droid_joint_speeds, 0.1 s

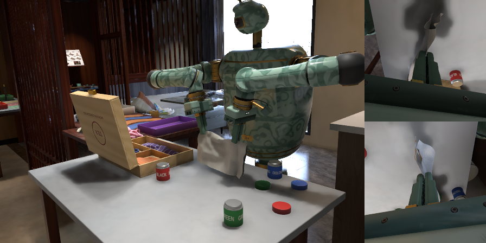R joints 95 28 -87 119 -121 93 -27, 392 -20 150, 0 25 -97, -100 -1 0, 2. L joints 107 51 -101 129 -111 82 -36, 393 146 149, 1 -24 -97, 100 2 1, 2. Torso joints 284. Base. Camera 1170 835 437, -61 -77 -21, -78 63 -5

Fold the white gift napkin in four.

[0.02, 0.11, 0.03, 0.22, 0.01, 0.05, 0.12, 1.00, 0.01, -0.05, 0.05, 0.10, 0.03, 0.02, 0.08, 1.00, 0.000, 0.000, 0.000, 0.00]
